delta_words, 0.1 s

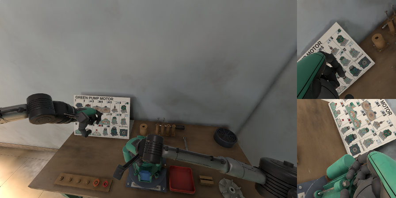R -61 483 245, 1 100 0, -62 1 78, 10, tips 17 29 106, 18 64 108, 7 44 74, -10 40 66, -22 39 60. L -237 376 319, 1 100 1, -26 1 -97, 21, tips 17 -22 106, 17 -72 107, 7 -43 74, -10 -40 66, -21 -39 60. Base. Camera 692, 0 57 82, 100 0 0

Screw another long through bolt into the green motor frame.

R right 0 close 7t500505500i500495500m500500500l500500500 L open 1i500500500m500499499r500500499l501500499 B500500500
